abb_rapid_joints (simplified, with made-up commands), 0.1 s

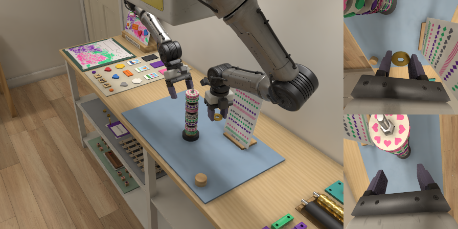R joints -34 40 -73 115 -18 -41 -6, -111 -76 988, -2 48 -88, 100 -4 -4, 72. L joints -31 34 -83 111 -28 -75 -15, -144 110 973, 0 0 -100, -96 27 0, 41. Torso joints 760. Camera 592 902 1737, -45 -68 -58, -83 55 0
T_ROB_R: MoveAbsJ [-34.1,40.4,-72.8,114.9,-18.5,-41.0,-5.7], v10, fine, tool0;
T_ROB_R: g_MoveTo 71.9;
T_ROB_L: MoveAbsJ [-30.8,33.9,-82.8,110.9,-27.5,-75.4,-15.1], v10, fine, tool0;
T_ROB_L: g_MoveTo 41.1;
Set_torso [760.0];

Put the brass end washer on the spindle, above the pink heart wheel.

T_ROB_R: MoveAbsJ [-29.6,42.1,-75.3,109.7,-14.3,-25.7,-6.6], v300, fine, tool0;
T_ROB_L: MoveAbsJ [-32.6,32.9,-83.4,117.9,-29.0,-82.7,-17.7], v300, fine, tool0;
T_ROB_L: g_MoveTo 38.1;
